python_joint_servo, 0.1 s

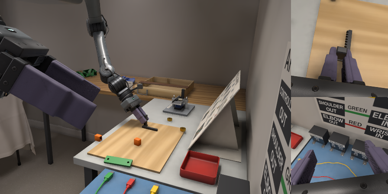R joints -21 117 -55 127 45 -5 -106, 374 -435 1178, 79 27 -55, 38 -92 9, 94. L joints -24 49 -47 98 25 -14 -140, 280 291 861, 69 -16 -71, -22 -98 0, 15. Torso joints 735. Base. Camera 506 -677 1263, -22 94 -28, 97 23 3
right.servo_j([-0.359, 2.037, -0.952, 2.219, 0.792, -0.094, -1.853])
right.gripper.move(0.094)
left.servo_j([-0.424, 0.862, -0.816, 1.704, 0.440, -0.237, -2.445])
left.gripper.move(0.015)
torso.move(0.735)
base.move(0.000, 0.000, 0.000)

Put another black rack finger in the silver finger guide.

left.servo_j([-0.446, 0.896, -0.806, 1.771, 0.456, -0.275, -2.443])
left.gripper.move(0.000)
